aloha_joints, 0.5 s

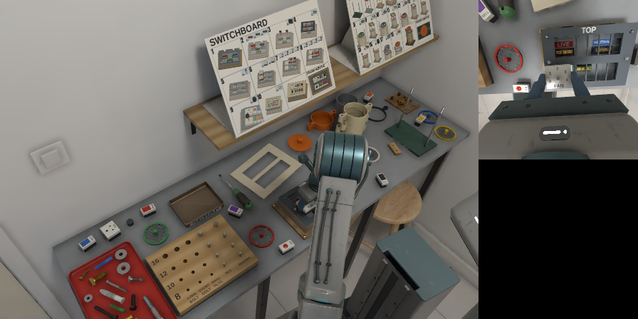R joints 127 37 -3 109 23 28 -70, -236 -423 113, 4 -20 -98, -98 -19 0, 50. Torso joints 552. Base. Camera 322 181 1182, -31 -60 -74, -89 45 0
[2.212, 0.648, -0.046, 1.906, 0.401, 0.484, -1.214, 0.45, 0.552, 0.000, 0.000, 0.000]

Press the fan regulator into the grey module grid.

[2.241, 0.687, -0.047, 1.860, 0.410, 0.484, -1.223, 0.36, 0.552, 0.000, 0.000, 0.000]
